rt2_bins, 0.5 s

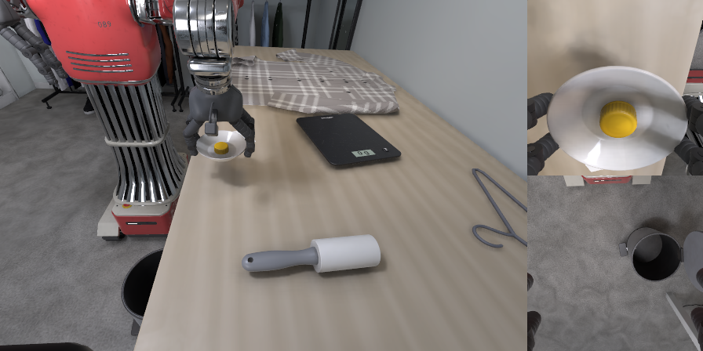R 505 34 967, 0 0 -100, 0 100 0, 126, tips 18 -74 147, 18 74 147, -18 74 147, -18 -74 147. L 617 463 868, -26 1 -96, -4 -100 0, 97, tips 19 58 147, 18 -55 147, -18 -54 147, -18 57 146. Camera 1062 513 1159, -76 7 -64, 5 100 5

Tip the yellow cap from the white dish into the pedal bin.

0 128 128 128 128 128 128 0 128 128 128 128 128 128 128 128 128 128 128 128 137 31 133 127 128 171 90 128 128 128 128 128 128 128 128 128 128 128 128
